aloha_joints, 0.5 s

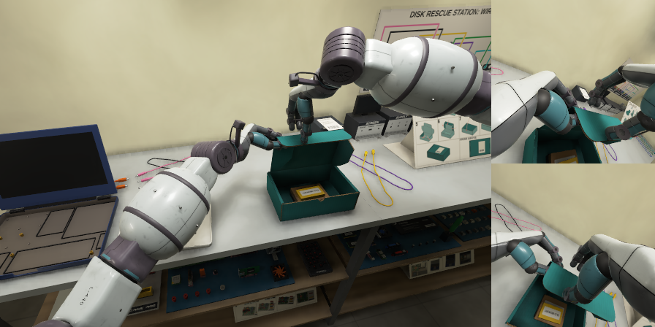R joints 136 23 -79 92 65 -91 68, 829 48 253, 0 0 -100, 100 -2 0, 54, tips 21 18 153, 30 93 154, 6 93 154. L joints 102 52 -60 99 97 -31 58, 855 91 202, -1 -94 -34, -100 1 0, 5, tips 25 -41 152, 30 -64 153, 7 -69 153. Torso joints 285. Base. Camera 249 325 586, 80 -16 -58, -21 -98 -2
[1.789, 0.905, -1.039, 1.725, 1.700, -0.537, 1.006, 0.04, 0.025, -0.041, 0.152, 0.030, -0.064, 0.153, 0.007, -0.069, 0.153, 2.376, 0.394, -1.384, 1.604, 1.133, -1.596, 1.185, 0.45, 0.021, 0.018, 0.153, 0.030, 0.093, 0.154, 0.006, 0.093, 0.154, 0.285, 0.000, 0.000, 0.000]

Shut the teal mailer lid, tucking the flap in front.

[1.824, 0.929, -1.096, 1.754, 1.631, -0.565, 1.046, 0.15, 0.024, -0.034, 0.152, 0.030, -0.076, 0.153, 0.007, -0.079, 0.154, 2.350, 0.400, -1.397, 1.621, 1.105, -1.579, 1.200, 0.32, 0.021, 0.025, 0.154, 0.030, 0.093, 0.154, 0.006, 0.093, 0.154, 0.284, 0.000, 0.000, 0.000]
